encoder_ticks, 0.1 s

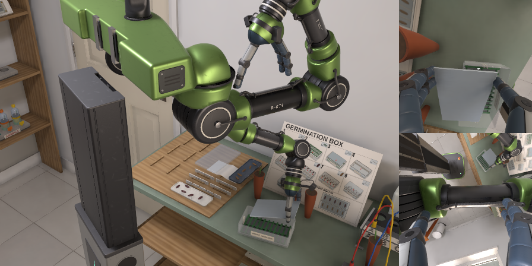R joints 4 80 131 3 109 -2, 245 -238 1644, 0 0 -100, 100 0 0, 126, tips 0 -75 146, 12 74 147, -12 74 147. L joints -25 45 21 36 -86 49, 569 -90 949, 5 -8 -100, -82 -57 0, 100, tips 0 58 146, 12 -59 147, -12 -59 147. Torso joints 842. Base. Camera -431 -1021 2128, 45 71 -54, 84 -53 0
2093,2959,3541,2078,3286,2023,126,0,-75,146,12,74,147,-12,74,147,1759,2559,2291,2462,1070,2605,100,0,58,146,12,-59,147,-12,-59,147,842,0,0,2048

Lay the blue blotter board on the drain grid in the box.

2093,2960,3542,2079,3285,2023,126,0,-75,146,12,74,147,-12,74,147,1732,2514,2373,2460,1039,2663,86,0,43,147,12,-45,148,-12,-46,148,842,0,0,2048
